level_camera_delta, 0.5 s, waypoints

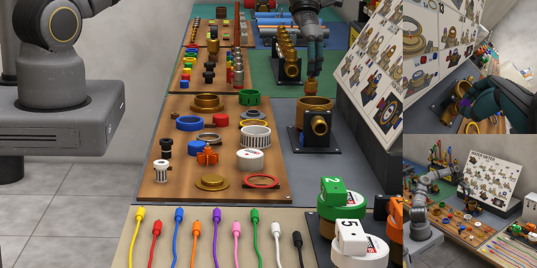R 225 314 1321, 3 100 -1, -4 -1 -100, 13, tips 13 25 104, 20 51 105, 5 52 105. Base. Camera 1264, 0 32 95, 100 0 0

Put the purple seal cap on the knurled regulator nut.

R500509500498500498502t500499500i500502500m500501500 B500500500
